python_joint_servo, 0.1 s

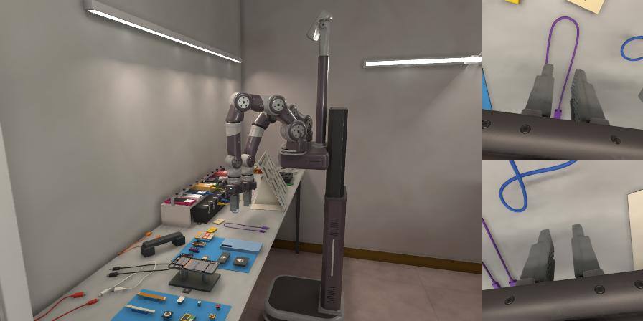R joints -61 63 16 74 0 28 -116, 287 214 872, 0 0 -100, -5 -100 0, 25. L joints 34 39 34 107 15 0 127, 309 357 895, 0 0 -100, -7 -100 0, 24. Torso joints 828. Base. Camera -138 1689 1408, 29 -94 -20, -96 -29 -1
right.servo_j([-1.057, 1.104, 0.271, 1.286, 0.003, 0.482, -2.033])
right.gripper.move(0.025)
left.servo_j([0.593, 0.677, 0.588, 1.867, 0.268, 0.008, 2.212])
left.gripper.move(0.024)
torso.move(0.828)
base.move(0.000, 0.000, 0.000)

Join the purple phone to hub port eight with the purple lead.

right.servo_j([-1.058, 1.105, 0.270, 1.284, 0.002, 0.483, -2.029])
left.servo_j([0.596, 0.673, 0.595, 1.862, 0.267, 0.010, 2.209])
base.move(-0.001, 0.002, 0.000)
